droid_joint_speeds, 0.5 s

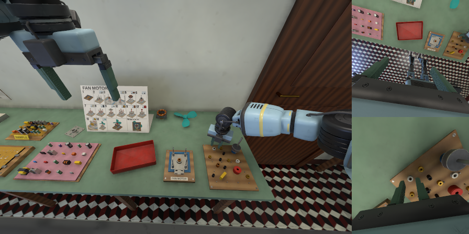R joints 104 31 -114 81 -88 65 -105, 534 -206 55, 0 -1 -100, -42 -91 1, 28. L joints 130 44 -74 108 118 -115 72, 377 212 463, 0 0 -100, 0 -100 0, 110. Torso joints 479. Base. Head 2 42. Camera 145 3 607, 74 3 -67, 3 -100 0

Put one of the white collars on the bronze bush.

[-0.10, -0.04, -0.01, -0.08, -0.04, -0.07, -0.01, 0.75, 0.00, 0.00, 0.00, 0.00, 0.00, 0.00, 0.00, 0.00, 0.000, 0.000, 0.000, 0.000, 0.00, 0.00]
